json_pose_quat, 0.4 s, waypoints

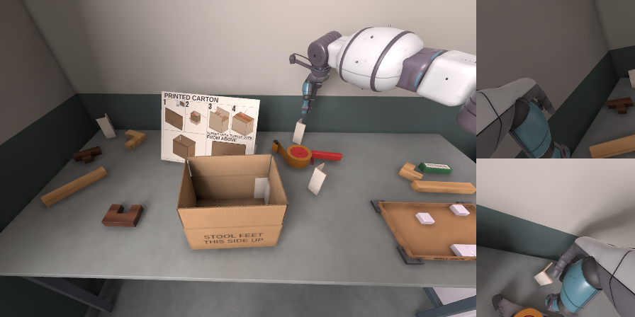R 927 -385 1004, -24 12 -96, 83 -50 -27, 35, tips 21 30 153, 29 86 155, 6 86 154. L 662 604 1099, 17 15 -97, -59 -78 -22, 46, tips 21 -13 153, 21 -103 155, 8 -54 92. Base. Head -7 43. Camera 212 -10 1415, 73 -9 -68, -12 -99 0
{"right": {"position": [0.927, -0.385, 1.004], "rotation": [0.113, -0.862, -0.488, 0.074], "gripper": 0.035, "thumb": [0.021, 0.030, 0.153], "index": [0.029, 0.086, 0.155], "middle": [0.006, 0.086, 0.154]}, "left": {"position": [0.662, 0.604, 1.099], "rotation": [0.098, -0.941, 0.318, -0.057], "gripper": 0.046, "thumb": [0.021, -0.013, 0.153], "index": [0.021, -0.103, 0.155], "middle": [0.008, -0.054, 0.092]}, "base": [0.000, 0.000, 0.000], "head": [-0.120, 0.746]}

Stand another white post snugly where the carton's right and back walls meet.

{"right": {"position": [0.950, -0.415, 0.948], "rotation": [0.103, -0.929, -0.353, 0.041], "gripper": 0.036}, "left": {"middle": [0.008, -0.054, 0.093]}}
